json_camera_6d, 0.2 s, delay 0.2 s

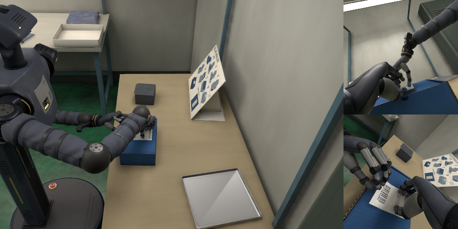R -135 84 1329, -3 77 63, 9 -63 77, 35, tips 14 22 124, 21 72 126, 4 73 125, -13 72 121, -28 74 109. L -221 72 1315, 81 59 -2, -51 72 48, 16, tips 15 -31 124, 21 -62 125, 4 -62 125, -12 -63 122, -27 -64 109. Base. Camera 1780, 4 -78 -63
{"right": {"position": [-0.135, 0.084, 1.329], "rotation": [-0.995, -0.085, 0.051, 0.093, -0.629, 0.772], "gripper": 0.035, "thumb": [0.014, 0.022, 0.124], "index": [0.021, 0.072, 0.126], "middle": [0.004, 0.073, 0.125], "ring": [-0.013, 0.072, 0.121], "little": [-0.028, 0.074, 0.109]}, "left": {"position": [-0.221, 0.072, 1.315], "rotation": [-0.290, 0.377, -0.879, -0.509, 0.718, 0.476], "gripper": 0.016, "thumb": [0.015, -0.031, 0.124], "index": [0.021, -0.062, 0.125], "middle": [0.004, -0.062, 0.125], "ring": [-0.012, -0.063, 0.122], "little": [-0.027, -0.064, 0.109]}, "base": [0.000, 0.000, 0.000]}

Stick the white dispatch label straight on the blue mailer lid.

{"right": {"position": [-0.133, 0.085, 1.330], "rotation": [-0.995, -0.085, 0.050, 0.093, -0.630, 0.771], "gripper": 0.036, "thumb": [0.014, 0.022, 0.125], "index": [0.021, 0.072, 0.125], "middle": [0.004, 0.074, 0.127], "ring": [-0.013, 0.072, 0.121], "little": [-0.028, 0.074, 0.109]}, "left": {"position": [-0.219, 0.073, 1.316], "rotation": [-0.290, 0.377, -0.880, -0.511, 0.717, 0.475], "gripper": 0.016, "thumb": [0.015, -0.031, 0.125], "index": [0.021, -0.061, 0.126], "middle": [0.004, -0.062, 0.125], "ring": [-0.012, -0.062, 0.122], "little": [-0.028, -0.064, 0.109]}, "base": [0.000, 0.000, 0.000]}
